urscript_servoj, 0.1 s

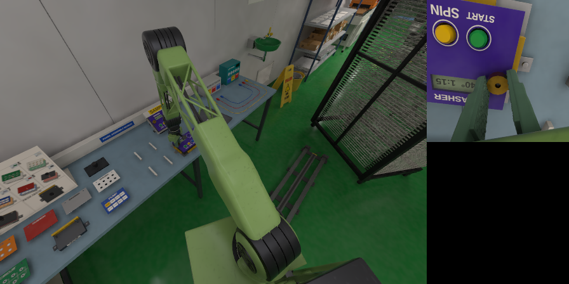R joints -14 59 107 0 14 140, 810 181 37, 0 0 -100, -80 60 0, 24. Torso joints 816. Base. Camera 14 171 934, 63 -20 -75, -30 -95 0
servoj([-0.2370, 1.0266, 1.8700, 0.0060, 0.2441, 2.4446])
rq_move(195)
set_torso([0.816])
set_base([0.000, 0.000, 0.0000])

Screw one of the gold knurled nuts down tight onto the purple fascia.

servoj([-0.2371, 1.0265, 1.8702, 0.0053, 0.2435, 2.7943])
rq_move(219)
